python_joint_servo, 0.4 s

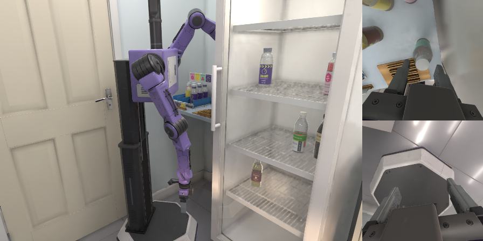R joints 28 -4 38 35 49 27 -93, 199 -90 469, 0 0 -100, 0 -100 0, 94. L joints 151 -14 -21 111 44 -56 7, 464 326 1078, 0 0 -100, 44 -90 0, 50. Torso joints 840. Base. Camera 395 -1203 1341, -18 94 -30, 98 18 -2
right.servo_j([0.485, -0.064, 0.656, 0.607, 0.847, 0.478, -1.622])
right.gripper.move(0.094)
left.servo_j([2.630, -0.236, -0.373, 1.944, 0.773, -0.981, 0.127])
left.gripper.move(0.050)
torso.move(0.840)
base.move(0.000, 0.000, 0.000)

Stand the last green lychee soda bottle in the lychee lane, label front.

right.servo_j([0.485, -0.064, 0.656, 0.608, 0.844, 0.478, -1.619])
left.servo_j([2.573, -0.217, -0.356, 1.953, 0.770, -0.894, 0.087])
